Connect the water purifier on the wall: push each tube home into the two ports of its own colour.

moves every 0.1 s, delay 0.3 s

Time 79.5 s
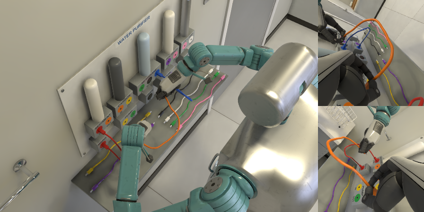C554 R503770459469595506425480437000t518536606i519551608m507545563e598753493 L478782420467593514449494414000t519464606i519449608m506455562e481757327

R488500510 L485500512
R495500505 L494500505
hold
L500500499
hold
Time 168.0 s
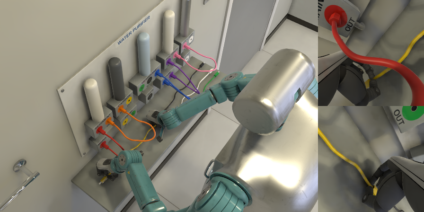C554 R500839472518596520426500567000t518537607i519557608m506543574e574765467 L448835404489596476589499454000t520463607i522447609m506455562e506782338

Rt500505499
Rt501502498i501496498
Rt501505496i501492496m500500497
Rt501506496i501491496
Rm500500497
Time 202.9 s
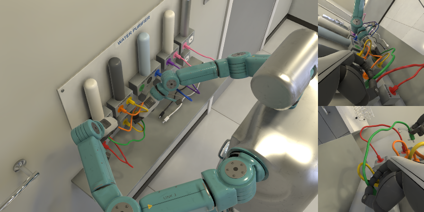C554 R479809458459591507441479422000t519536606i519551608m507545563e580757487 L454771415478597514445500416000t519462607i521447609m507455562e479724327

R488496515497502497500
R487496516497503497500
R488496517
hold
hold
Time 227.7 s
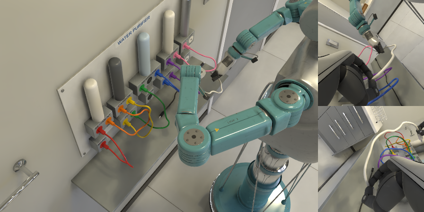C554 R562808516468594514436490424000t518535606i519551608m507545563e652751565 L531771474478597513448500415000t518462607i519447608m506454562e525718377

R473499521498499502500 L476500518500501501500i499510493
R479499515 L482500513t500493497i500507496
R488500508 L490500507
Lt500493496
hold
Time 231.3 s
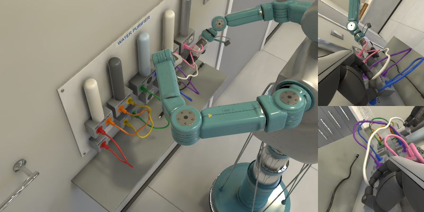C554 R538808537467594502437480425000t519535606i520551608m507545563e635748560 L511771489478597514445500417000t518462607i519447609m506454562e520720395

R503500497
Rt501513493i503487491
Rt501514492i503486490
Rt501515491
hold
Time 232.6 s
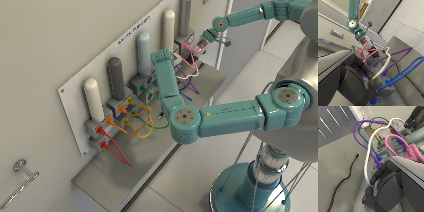C554 R539809537467594502437479426002t518534606i518559607m507544571e636747561 L511771489478597514445500417000t518462607i519447609m506454562e520720395

R532488481
R539490475e528485516
R540487477m500500499
R536482483
R528474494m501499498
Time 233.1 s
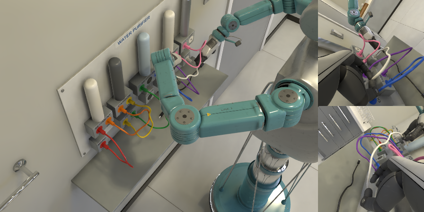C554 R550802531466594503436480426008t518531606i518563607m506544576e644742567 L511771489478597514445500417000t518462607i519447609m506454562e520720395

R520464506499501499500
R514458516 L501500502
R510456522500501499500 L503500504
R508461528500501500500 L512501514e498496511
R509469534499501500500 L524501528501501501500
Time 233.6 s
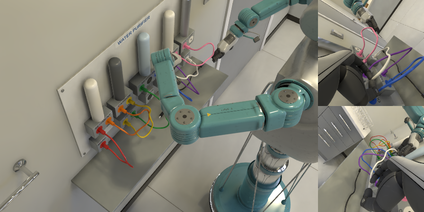C554 R566788527467594503436479426007t518531606i518562607m506543575e658734574 L511771489478597514445500417000t518462607i519447609m506454562e520720395

R510480542499501499500 L532502538501502501500
R510488549e519491501 L535502542501502501500
R510495552500501500500 L535502542501502501500
R510496553500501500500 L535502541501502502500
R510497552500501499500 L535502541501502502500e506497540
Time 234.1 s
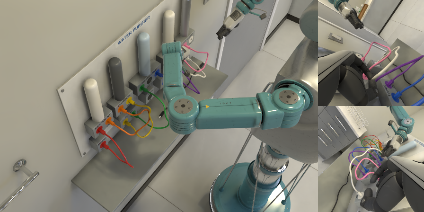C554 R571772545467594503434479427007t518531606i518562607m507543574e669725576 L521772502478596515444500417000t518462607i519447609m506454562e519720403

R510497553 L535502541502502501500
R508498541 L535502541502502501500
R504499521 L534503540501502501500
L526506535
L512512525501501501500
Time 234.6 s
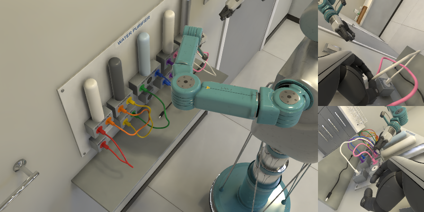C554 R576770572467595503433479429007t518531606i518562607m507543574e675724576 L540773524476595518441500419000t518462607i519447608m506454562e522719425

L500517517
R499500499500501500500 L494520514501500500500
L494517510e506507508
hold
L499501501
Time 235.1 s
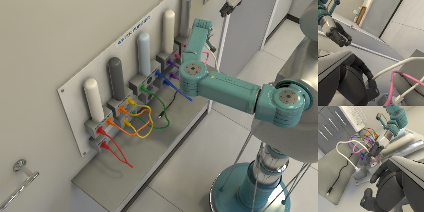C554 R576770575468595503433479429007t518531606i518562607m507543574e674725576 L548779539475595519439500421000t518462607i519447608m506454562e529723442

hold
R500500500
hold
L497501499
L494502497
L492502497
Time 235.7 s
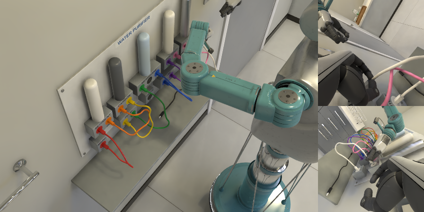C554 R576770575468595503433479429007t518531606i518562607m507543574e675724576 L546782540475595519439500421000t518462607i519447608m506454562e530725444

L493502498
L495501501
L497500503
L497497506
L496494508t501491495i502508495
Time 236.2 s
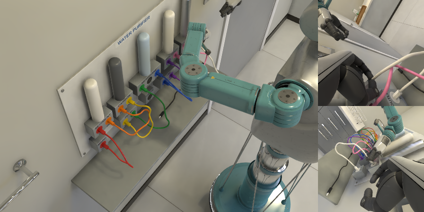C554 R576770575468595503433479429007t518531606i518562607m507543574e675724576 L543783539475595519439500421000t518462607i519447608m506454562e530725443

L495495507t501490494i502510494
Lt501488494i502511493
L496498504t500487493i500512492
Lt501485492i502513492
Li503513491
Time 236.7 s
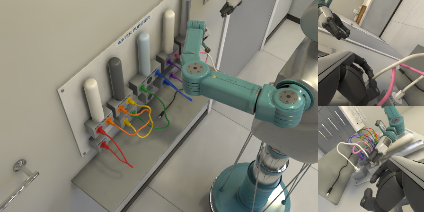C554 R577769575468595503433479429007t518531606i518562607m507543574e675724576 L543782541475595519439500421000t519462606i520447608m506454562e531725444

hold
L494499504500499499500
L492499506499498498500
L489499507499497498500
L487499507499497498500
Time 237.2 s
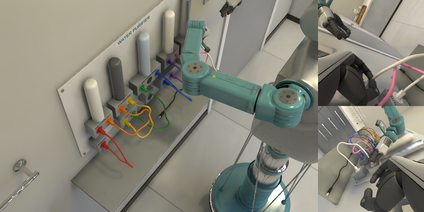C554 R577770575468595503433479429007t518531606i518562607m507543574e675724576 L543781541475595519439500421000t518462606i519447608m506454562e531725445

L484499508499497498500
L484499508498497498500
L486499507
hold
hold
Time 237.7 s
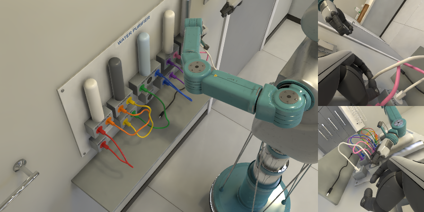C554 R577769575467594503433479429007t518531606i518562607m507543574e675724576 L542781542479597515442500418000t518462606i519448607m506454562e532726447

L490499504
L495499502
L499500499
L503500497
L504500497
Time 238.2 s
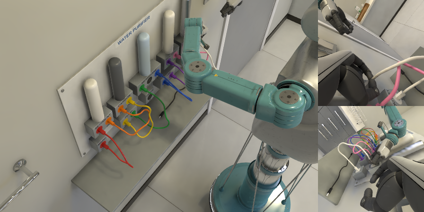C554 R577769575467594503433479429007t518531606i518562607m507543574e675724576 L542781542479597515443500418000t518462606i519447607m506454562e533726447

Lt502487492i503512492
Lt502486491i503513491
Lt502485491i503514491
hold
R500502499500502501500t500501500i500499500 L503500499t502487492i503512492m500501501
R500508497500506501500t500505498i500495498m500500498 Lt501495496i501504496m500500502
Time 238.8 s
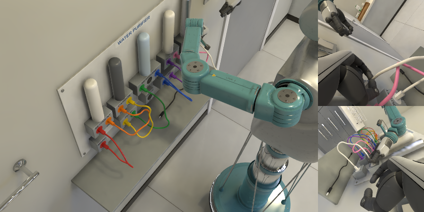C554 R576770575468595503433479429007t518531606i518562607m507543574e675724576 L542781542479597514444500417000t518462607i519447608m506454562e532725446

R500513496500509501500t500502500i500498500m500500499 L502500500t500504499i499494499m500503507
R500514496500511502500t500506498i501495498m500500498 L501500500t500507501i499491500m500501510
R500514496500511502500t500498501i500502501m500500501 L504495499t500508501i499490500m500501509
R499514496500511501500t500498501 L507488496t500506500i499494500
R498514497500511501500 L510486488501499501500t500501500i500499500e491486489
R498514497500511502500 L514489477501496501500m500500501
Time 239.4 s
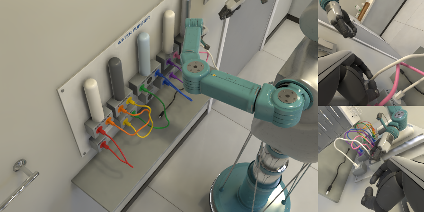C554 R576774574467594507425478437002t518534605i518559607m507543573e678725576 L542782542479597514444500417000t517465606i518442607m506457568e532726446

R499514496500510502500 L518492466502494500500t500498500m500500501
R499514495500510501500 L521496457502492500500i500501500
R499514496500511501500 L523498452502490500500
R498513496500511502500 L524499451502490500500
R499514496500510502500 L524499451502490500500
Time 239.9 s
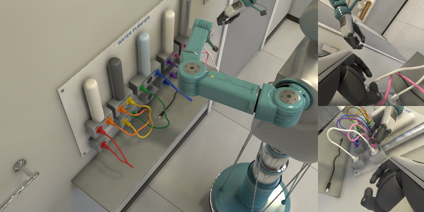C554 R575782573466593514415476453005t518532606i518561607m507543574e680726575 L549776533477596515448501415006t517469607i518438608m506457574e527720438

R499514496500510502500e500511498 L524499451502490500500
R499514497500511501500 L521502453503489500500
R498514496500511501500 L515508455503488500500
R498514497500511502500 L506516459503486500500
R498514497500511502500 L496525464503484501500
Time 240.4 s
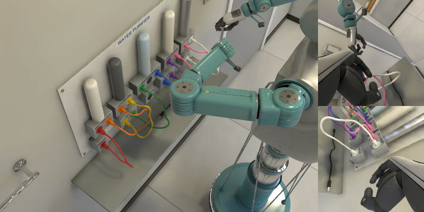C554 R575789571467592520408473470005t518532606i518561607m507543574e681729574 L560775507473595515464505407005t517468606i518438608m506457574e521722420

R499514497500511502500 L489532468504483501500e507529468
R499514497500511502500 L485536469505482501500e510528466
R499514497500511501500 L484537469505481501500
R499515497500511501500 L483538470505481501500
R498515496500511502500 L482538471505482502500
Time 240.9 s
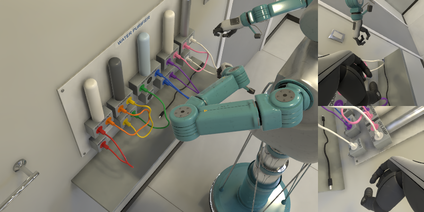C554 R574797569469592526405471489005t518532606i518561607m507543574e681741571 L562785487469594514490511401005t517468606i518438608m506457574e522736404

R498516495500511502500 L482537471505482502500
R499517495500511501500 L482535472505481502500e515514478
R499518495500511501500 L481534473505481501500e514512483
R498518496500510502500 L479534475505481501500e513512486
R498519495501510502500 L479534476505481501500e512513490
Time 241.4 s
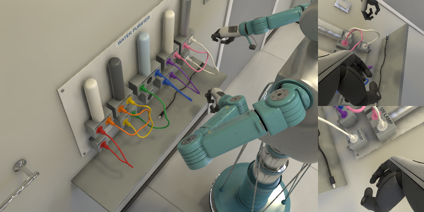C554 R573804567472591531406468508005t518532606i518561607m507543574e679752566 L553805471463592511523521405005t517468606i518438608m506457574e531749386

R498519495501511501500 L477531478505482502500
R498520494500511501500 L476530481504482501500
R498521494500510501500 L473525490504483501500
R498522494500510501500 L469519502504484501500
R498522494500511502500 L464512516504486501500
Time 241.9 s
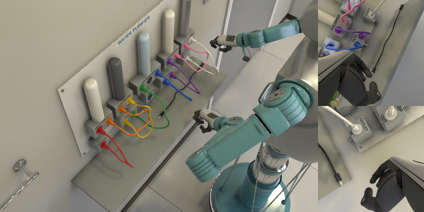C554 R573814565476590536410466526005t518532606i518561607m507543574e676764558 L542822457458591506553530420005t517468606i518438608m506457574e537755379

R498522494500511502500e489516481 L460507526503487501500e496507527
R499522494500511501500 L458504532503488501500e494506532
R498522494500510501500 L458502534503488501500e496506534
R499517494500508501500 L468502526502491500500e498505526
R500508497 L484500512501496500500e499502513
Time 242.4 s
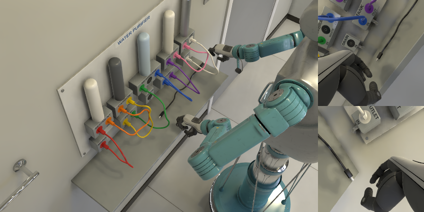C554 R572826562481590540418463544005t518532606i518561607m507543574e671774547 L524832460456590500572535440005t517468606i518438608m506457574e539760386

hold
R500500500
L500500500
hold
hold
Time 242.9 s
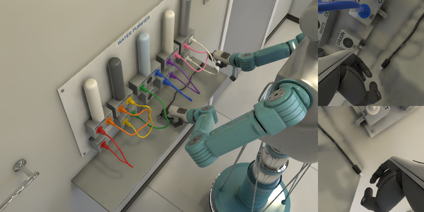C554 R571832560485590542424462552005t518532606i518561607m507543574e667778541 L511832470456590497579538451005t517468606i518438608m506457574e537762397

R480500498 L495501519500502500500
R461501497 L489502537500504500500
R455503496499500499500 L486503543499504498500
R462505497498499497500 L488504535498504496500
R477507497495499493500 L494508521495503493500e497495522
R491510499492500489500 L498511508493501490500
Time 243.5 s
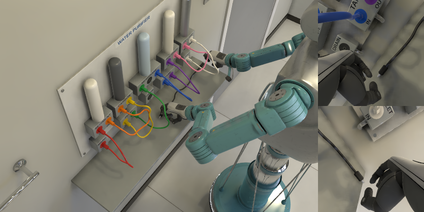C554 R564833559485589542423462552005t518532606i518561607m507543574e660779539 L509833477455589498577538449005t517468606i518438608m506457574e538763402

R498513501491500487500 L499513502491500487500
R499513501491500488500 L499512501491500487500
R500508500494500492500 L499507500
L501502500498500497500
hold
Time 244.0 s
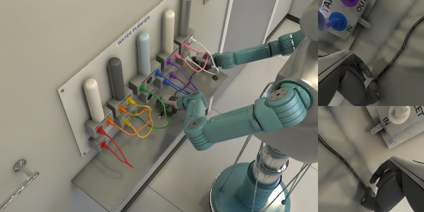C554 R553837558498594533419479555005t518532606i518561607m507543574e645777536 L506838487469595490580521443005t517468606i518438608m506457574e537762413

L500500500
hold
Rt500504500i500496500 Lt500496500i500505500
R500501500501500500500 L500501500499500499500
Ri500495500 L500501500498500498500i500505500
Rt500502500i500495500 L500501500497500497500t500502500i500501499
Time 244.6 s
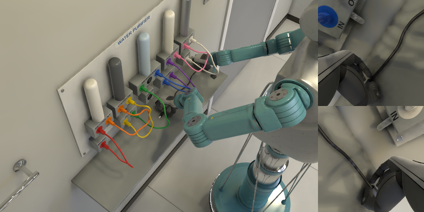C554 R554839558505596528418488556005t518533606i518561607m507543574e642776537 L506840487476596486581512442005t517467606i518438608m506457574e536761415

Lt501498498i501505497m500500499
Rt500497500i500495500 L499500500t501492495i502510494m500500497
R501498500502500502500i501495500 L500497500502500503500t501495497i501506497
R502493499505500507500i501495499 L502492499506500509500t500498499i500503499m500500497
R503489498507500511500i501495499e516504502 L504489497509500513500t500498500i500503500m500500497
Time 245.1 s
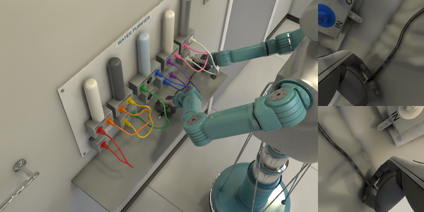C554 R553839558505596528418488555000t517536606i519556608m507543574e642776536 L506840487479596483581507442000t518465605i519443607m506457574e536760416

R504488497508500512500i500499499 L504488497511500514500t500496499i501504499m500500497
R503490498506500510500t500505498i500496497m500500499 L502490498509500511500t500495498i501505498m500500497
Rt500508497i501494496m500500497 L501496499505500505500t500493497i501506497m500500497
Rt500506498i501495497 L500499500t500494498m500500497
Rt500505498i501494497m500500497 Lm500500497
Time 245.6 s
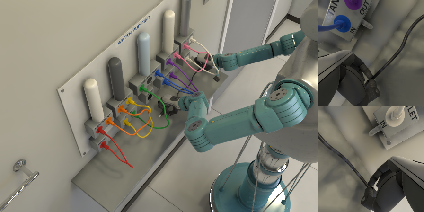C554 R554835557491592538421470553000t518533606i519552608m507543574e648777537 L507835486462592495578529444000t518463605i519446607m507456569e537762411

Rt500506498i501493496m500500497 Lm500500497
R503499497t500507497m500500497 L502500498500501501500m500499498
R517499487502498503500t500508497i502492495m500500497 L513499490502502503500m500499498e499500489
R532498475504496506500t500508496m500500497 L525498480503504505500e501502479
R541497469504495506500t500509496i502491494m500500497 L532496476503505505500m500499499e502502474
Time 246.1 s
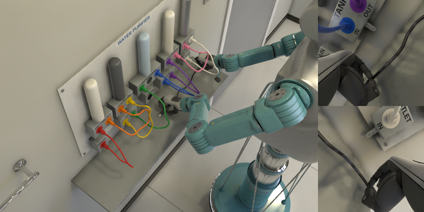C554 R554834557488591539422468553000t518535606i519551608m507543570e649778537 L507834486459591498577533445000t518462606i519446607m507456564e538763410

R541496467503494505500i502490493m500500497 L532495476502506503500t501493496i502507496e502500474
R538495466501492501500t500510495 L529495478500508500500t501491495i502508495e499496475
R534492463499490497500i502489493m500501498 L526493479497510497500t501490495i502510495e496491475
R532490462497488493500t501511494i502488492 L525490480493512495500t501489494i501511494e493485477
R531489461496487491500 L523488482491513493500t501487493i501512493e491481479
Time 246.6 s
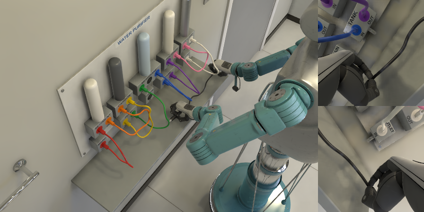C554 R573832542477588541420459543000t518535606i520552608m507543565e671781536 L522832475454589506569539439000t519462606i521447607m507455562e538763397

R527489461496487490500t501512493 L521486483490513492500t502486492i503513492e490479480
R522488462497486490500t501513493i503487491 L519483484491514492500t501488493i502511493e489477480
R512488464498485491500 L514476485492515494500t501489494i502510494e489472479
R501487466499485492500t501514492i503486490 L507468487493516496500t501491495i502509495
R489486467501484493500 L501461489494517497500t501492496i501507496
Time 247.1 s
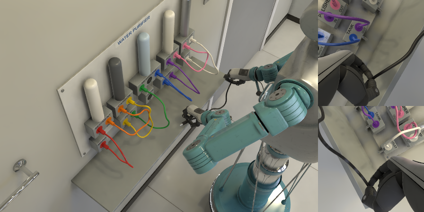C554 R587827523481593532408472527000t518535606i519551608m507544564e681778539 L533826466465594502557523421000t518462606i519447608m507455562e535756388

R482486468501483493500m500501499 L496456491495517498500t500493496
R478486469501482493500e464503501 L494452491496517499500t501491495i502508495
R477486470502483494500e461501500 L494451491496518499500t501490494i501510494
R477486470502483494500 L494451492496518499500t500488493i500511493
R478486470502482494500 L494452492496518499500t500487493i500512493
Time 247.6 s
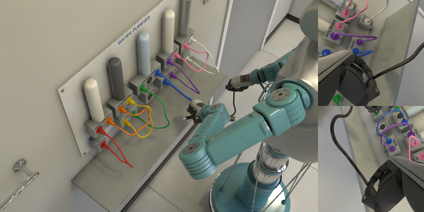C554 R585820505486595528401486499000t518536606i519551608m507545563e674779540 L535807460471596501532511406000t519462606i521447608m507455562e530738375

R478485470501482494500 L494452491496518499500t501486492i502513492
R477485469501483494500 L494452491496518499500
R477486469502483494500 L494452492496518499500i503513491
R479487471502484494500 L495455492496517499500
R487491482501490496500 L498471495497511499500
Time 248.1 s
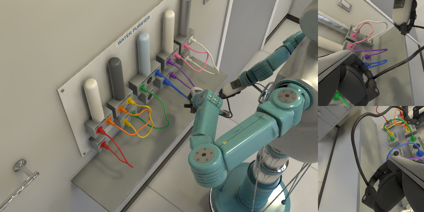C554 R573813489487595527406497467000t518536606i519551608m507545563e653778538 L532781456472596504500504400000t518462606i519447608m507455562e534719361

R495496494500496499500
R500500500t501513493i503487491 L501500500499501499500t501487493i502512493
Rt501508496i502491494m500500499 Lt501491495i502508495
R500500500499500500500t500507497i501492495 Lt500493497i501506497
Li500507496
